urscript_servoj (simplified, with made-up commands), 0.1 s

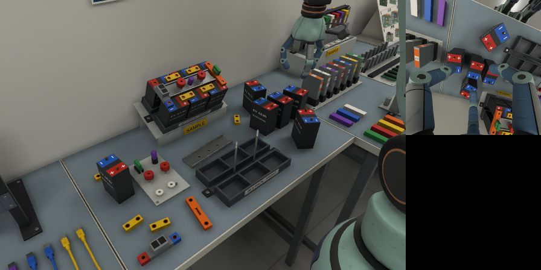R joints 38 19 97 5 59 -116, 383 -300 210, 0 0 -100, 26 96 0, 68, tips 0 -44 146, 35 21 146, -35 20 146. Torso joints 289. Base. Camera -11 444 584, 59 -52 -62, -67 -74 -1
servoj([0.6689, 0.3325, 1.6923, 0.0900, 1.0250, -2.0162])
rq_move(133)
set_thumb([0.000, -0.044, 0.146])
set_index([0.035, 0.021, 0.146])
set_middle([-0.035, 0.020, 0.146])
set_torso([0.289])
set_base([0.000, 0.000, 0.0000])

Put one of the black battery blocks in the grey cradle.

servoj([0.6799, 0.4134, 1.6144, 0.0907, 1.0141, -1.9755])
rq_move(130)
set_thumb([0.000, -0.043, 0.147])
set_index([0.037, 0.021, 0.147])
set_middle([-0.037, 0.021, 0.147])
